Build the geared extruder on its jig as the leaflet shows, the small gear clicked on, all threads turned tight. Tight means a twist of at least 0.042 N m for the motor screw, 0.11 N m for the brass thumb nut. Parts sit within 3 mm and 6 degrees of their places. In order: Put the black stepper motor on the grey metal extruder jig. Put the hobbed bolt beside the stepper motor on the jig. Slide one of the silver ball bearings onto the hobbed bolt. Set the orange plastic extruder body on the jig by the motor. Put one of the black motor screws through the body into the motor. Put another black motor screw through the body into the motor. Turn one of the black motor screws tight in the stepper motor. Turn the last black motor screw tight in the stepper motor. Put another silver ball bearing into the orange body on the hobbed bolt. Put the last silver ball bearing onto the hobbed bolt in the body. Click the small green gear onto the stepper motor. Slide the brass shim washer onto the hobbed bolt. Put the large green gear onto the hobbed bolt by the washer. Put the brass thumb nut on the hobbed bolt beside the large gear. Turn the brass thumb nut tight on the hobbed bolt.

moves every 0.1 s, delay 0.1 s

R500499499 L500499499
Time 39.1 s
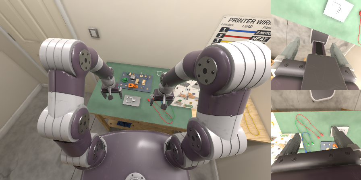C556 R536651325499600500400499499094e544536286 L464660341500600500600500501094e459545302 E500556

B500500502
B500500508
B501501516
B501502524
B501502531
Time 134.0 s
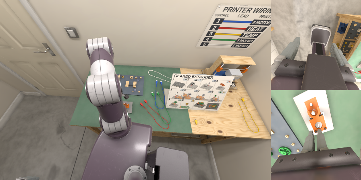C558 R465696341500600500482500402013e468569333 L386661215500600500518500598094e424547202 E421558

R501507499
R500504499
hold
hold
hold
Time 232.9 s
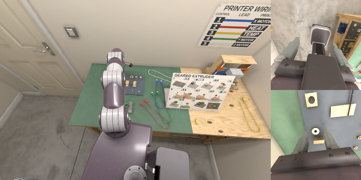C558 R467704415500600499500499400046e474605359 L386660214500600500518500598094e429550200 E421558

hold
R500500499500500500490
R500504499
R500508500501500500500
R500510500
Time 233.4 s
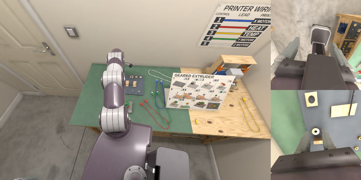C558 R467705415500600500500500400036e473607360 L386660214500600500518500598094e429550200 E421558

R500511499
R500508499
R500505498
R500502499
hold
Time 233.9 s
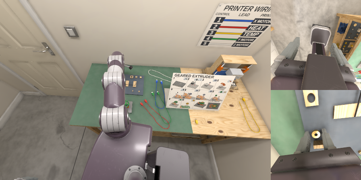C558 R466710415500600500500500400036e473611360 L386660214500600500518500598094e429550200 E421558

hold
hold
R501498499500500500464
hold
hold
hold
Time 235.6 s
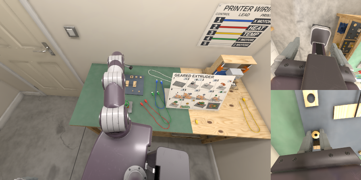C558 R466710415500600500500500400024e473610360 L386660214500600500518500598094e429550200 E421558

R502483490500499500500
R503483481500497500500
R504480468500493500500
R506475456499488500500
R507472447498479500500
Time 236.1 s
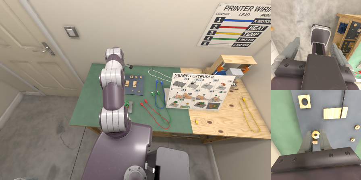C559 R468700405500600502508502400024e474589354 L386660214501600500518500598094e429550199 E421558

R507472443498472500500
R507472443499467500500
R508472443499463500500
R508472444498461499500
R508473445498461499500
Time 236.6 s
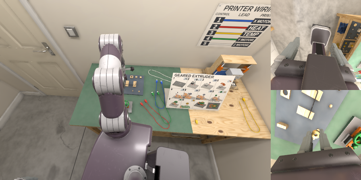C558 R473685376500600502563502422024e477564338 L386660215501600500518500598094e429550200 E421558

R509478443498463500500
R509484441498467500500
R507494444499473500500
R506503450499480500500
R504511461499488500500
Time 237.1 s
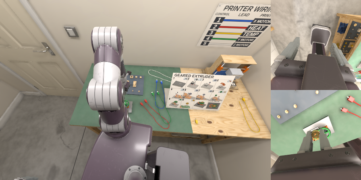C558 R478677346500600501596501472024e479553323 L386660215500600500518500598094e429550200 E421558

R502515474499494500500e501510499 Le500499500
R502514486499497500500e501512500 Le500498500
R501510495
R500505498
hold
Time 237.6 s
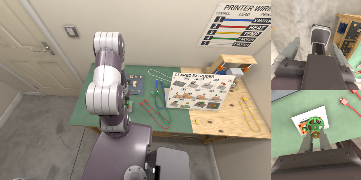C558 R479683336500600500598500481024e480557323 L386659215500600500518500598094e429549200 E421558

hold
hold
R501504502
R501509504
R501511503
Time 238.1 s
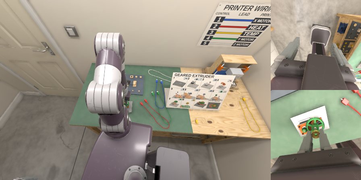C558 R479685337500600500598500481024e480559326 L386659215500600500518500598094e429549200 E421558

R501510502
R501507500
R500503499
Re500501506
R500500499
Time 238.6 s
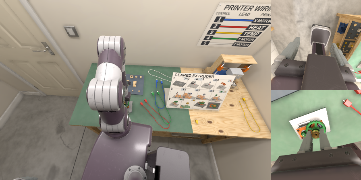C558 R479689337500600500598500481024e480562328 L386659215500600500518500598094e429549200 E421558

Re500500504
hold
hold
R500499499501514500500
R500499499501530500500
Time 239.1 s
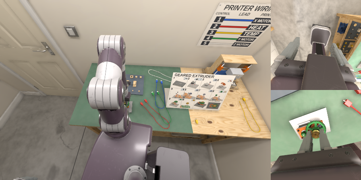C558 R479689337500600500596500472024e480562328 L386659215500600500518500598094e429549200 E421558

R501499499500541500500
R501499499500547500500
R500499499500551500500
R500499499500552500500
R501499499500553500500
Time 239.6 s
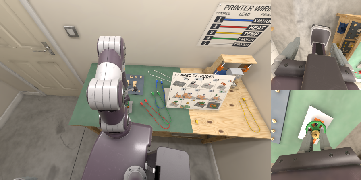C558 R479689337500600500536500407024e480562328 L386659215500600500518500598094e429549200 E421558

R500499499500552500500
R500499499500552500500
R500499499500552500500
R500499499500552500500
R500499499500552500500
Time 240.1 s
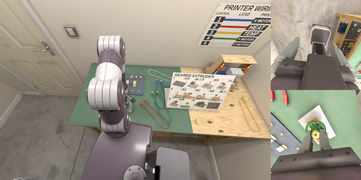C558 R479689338500600500439500421024e480562328 L386659215500600500518500598094e429549200 E421558

R500499499500552501500
R500499499500552501500
R500499499500552501500
R500499499500552501500
R500499499500553501500
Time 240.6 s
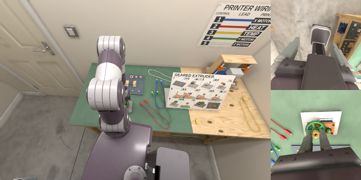C558 R479689338500600500401500510024e480563328 L386659215500600500518500598094e429549200 E421558

R500499499500553501500
R500499499500552501500
R500499500500552501500
R500499500500552501500
R499499500500552501500
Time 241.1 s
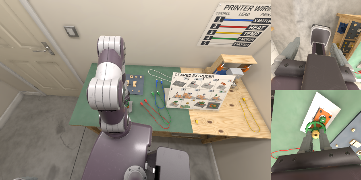C558 R479690337501600500458501591024e480563328 L386659215500600500518500598094e429549200 E421558

R499499500500552501500
R500499500501552501500
R500499500501553501500
R500499500501552501500
R500499500501552500500
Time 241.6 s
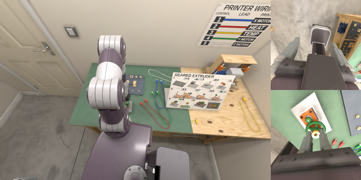C558 R479690337500600500556500583024e480563329 L386659215500600500518500598094e429549200 E421558

R500499500500551500500
R500499500500545501500
R500499500501536501500
R500499500501521500500
R500499500500507500500
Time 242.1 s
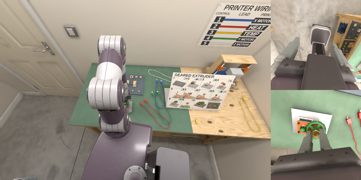C558 R479690337500600500597500523024e480563328 L386659215500600500518500598094e429549200 E421558

hold
hold
hold
R500499499501500500510
hold
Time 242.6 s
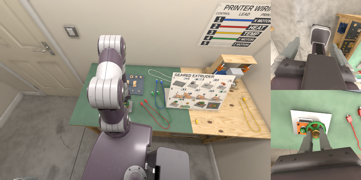C558 R479690337500600500598500522034e480563328 L386659215500600500518500598094e429549200 E421558

hold
hold
R500500499500498500500
R500500499500486500500
R500499499500472500500
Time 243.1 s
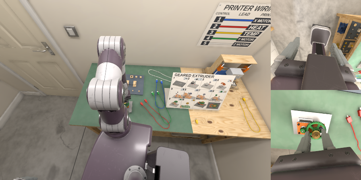C558 R479690337500600500595500531034e480563328 L386659215500600500518500598094e429549200 E421558

R500499499500460500500
R501499499500452500500
R501499499501448500500
R500499499501447500500
R500499498500448499500
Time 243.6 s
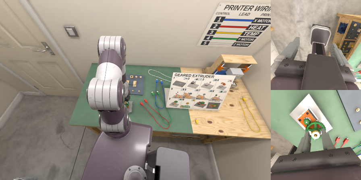C558 R479690337499600500533500594034e480563328 L386659215500600500518500598094e429549200 E421558

R500499499500448499500
R500499499500447500500
R500500499500447500500
R500500499500447500500
R500499499500447500500
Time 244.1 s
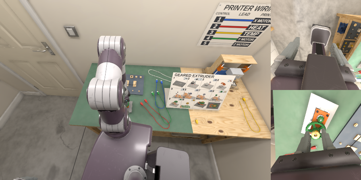C558 R479690338500600500436500577034e480563328 L386659215500600500518500598094e429549200 E421558

R501499498501448500500
R501499499501448500500
R500499499500448499500
R500499499500448499500
R500500499500448500500
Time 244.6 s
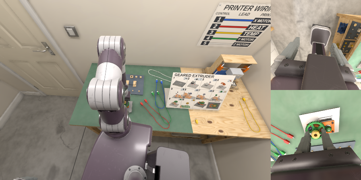C558 R479690338500600500401500485034e480563328 L386659215500600500518500598094e429549200 E421558

R500499499500448500500
R501499498501448500500
R501499498501448500500
R500499499501448499500
R500499499500448499500
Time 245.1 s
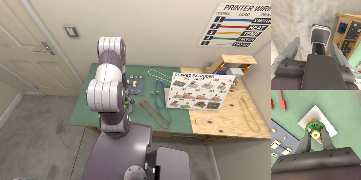C558 R479689338500600500462500408034e480563327 L386659215500600500518500598094e429549200 E421558

R501500499500448500500
R501500500500447500500e500500499 Le500501500
R500499499501447500500e499498502
R500499499501448500500e499501493 Le501500500
R501499499500448500500e500502489 Le500499500
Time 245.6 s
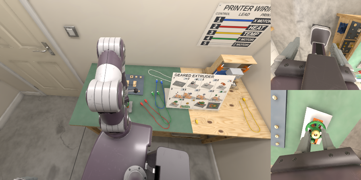C558 R479689337500600500559500419034e480563325 L386658215500600500518500598094e429549200 E421558

R501498499500448500500e501501492 Le499498500
R500499499500455500500
R500500500500464500500e500501497 Le499499500
R500500499500479500500
R500499499500493500500
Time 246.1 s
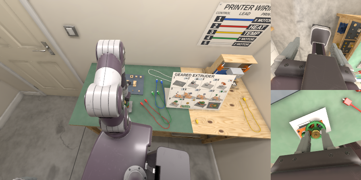C558 R479689337500600500598500482034e480563322 L386658215500600500518500598094e429548200 E421558

hold
R501499499
R501499499500500500466
hold
hold
hold
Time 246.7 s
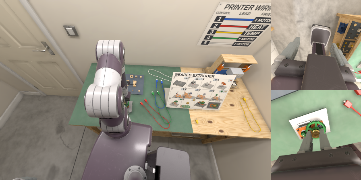C558 R479689337500600500599500483024e480563323 L386658215500600500518500598094e429548200 E421558

R500499499500502500500
R500499499501514500500
R500499499501528501500
R500499499500540501500e501501499 Le500499500
R500499500500549500500e500500500
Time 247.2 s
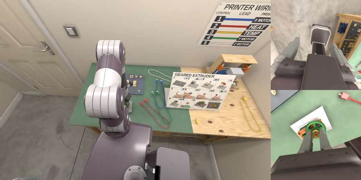C558 R479689337500600500584501446024e480563322 L386658215500600500518500598094e429548200 E421558

R500499500500553500500
R500499500500553500500e500499503
R500499500500553500500
R500499499500553500500e500498504
R501500499500553500500e500501497 Le499499500
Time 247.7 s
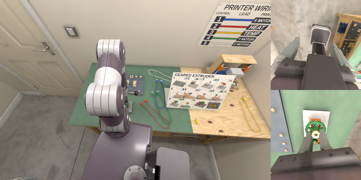C558 R479689337500600500498500400024e480563324 L386659215500600500518500598094e428548200 E421558

R501500499500553500500
R501499499500553500500e500500503
R501499499500553500500e500500499 Le503503499
R501499499500552500500e500500499
R501499499500553500500e500499503
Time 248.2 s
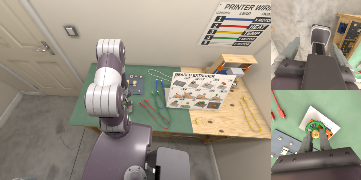C558 R479688337499600500413500450024e480562323 L386657215501600500518500598094e429548200 E421558

R501499499500554500500
R501499499499553500500
R501499499499552500500
R501500498500553500500
R500500498500553500500
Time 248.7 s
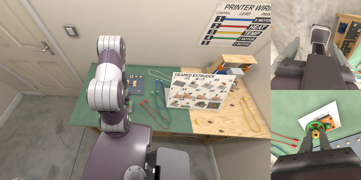C558 R479689337500600500413500549024e480562327 L386658215500600500518500598094e429548200 E421558

R500499498500553500500
R500499498500553500500
R500499498499553501500
R500499498499552501500
R500499498500552501500
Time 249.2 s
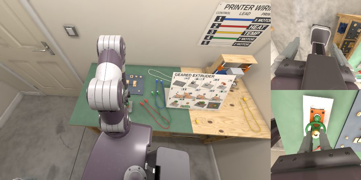C558 R479689338500600500498500600024e480562328 L386658215500600500518500598094e429548200 E421558

R500499498500552500500
R499499498499553500500
R499499499499552501500
R499499499500551501500
R499499498500545501500
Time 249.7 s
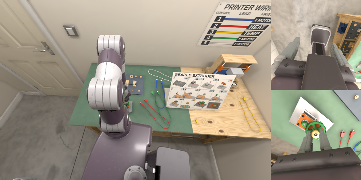C558 R479689337501600500584499554024e480562328 L386658215500600500518500598094e428548200 E421558

R499499499500537501500
R499499499500521501500
R499499499500507501500
hold
hold
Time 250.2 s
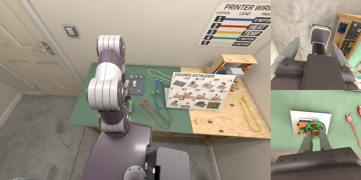C558 R479689337501600500598499520024e480562328 L386658215500600500518500598094e428548200 E421558

R499499499500498501510
hold
hold
hold
R500500499500493500500
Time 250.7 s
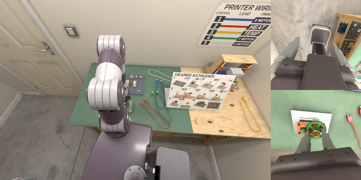C558 R479689337500600500598500521034e480562328 L386658215500600500518500598094e429548200 E421558

R500500499500479500500
R500499499500465500500
R501499499500454500500
R501499499500448500500
R500499499501448500500
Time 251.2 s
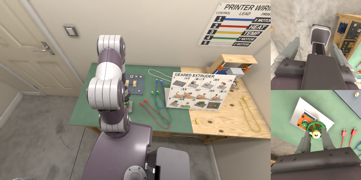C558 R479689337500600500560500580034e480562328 L386658215500600500518500598094e429548200 E421558

R500499499501447500500
R501499499500447500500
R501499499500448500500
R500499499500448500500
R500499499500448500500
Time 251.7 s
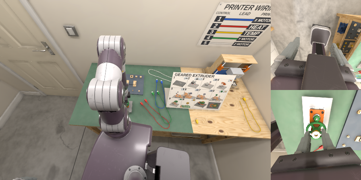C558 R479689338500600500462500593034e480562328 L386658215500600500518500598094e429548200 E421558

R501500499500448500500
R501500499500447499500
R500499499501447499500
R500499499500449500500e500501494 Le500499500
R501499499500451500500e501500503
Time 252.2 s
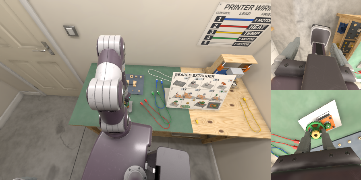C558 R479689337500600500401500516034e480562327 L386658215500600500518500598094e429548200 E421558

R501499499500451500500 Le502502499
R500500499500449500500
R501500499500448500500
R501498500500448500500
R500499499500448500500
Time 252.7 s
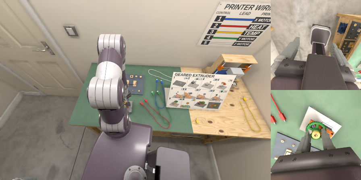C558 R479689338500600500433500426034e480562329 L386658215500600500518500598094e429548200 E421558

R500499499500448500500
R501499499501447499500
R501499499501447499500
R500499500500448500500
R500499500500448500500
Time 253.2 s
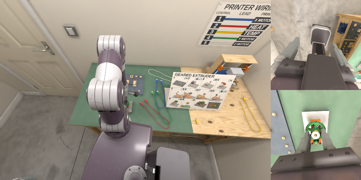C558 R479689338500600500529500404034e480562329 L386658215500600500518500598094e429548200 E421558

R501499500500448500500
R501499500500447500500
R500499499500450500500
R500499499501457500500
R500499499501468500500
